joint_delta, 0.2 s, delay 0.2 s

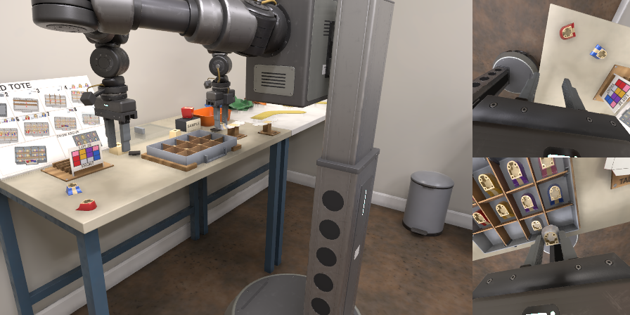R joints 99 2 -111 119 -68 -2 28, 381 -42 112, 0 -1 -100, -6 -100 0, 31. L joints 113 73 -119 133 -80 0 58, 349 434 152, 0 0 -100, 100 -1 0, 46. Torso joints 752. Base. Camera -394 970 425, 54 -77 -33, -82 -57 1

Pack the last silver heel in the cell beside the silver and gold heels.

R489363505341512540466494 L504500502502497505502500 T498 B500500500
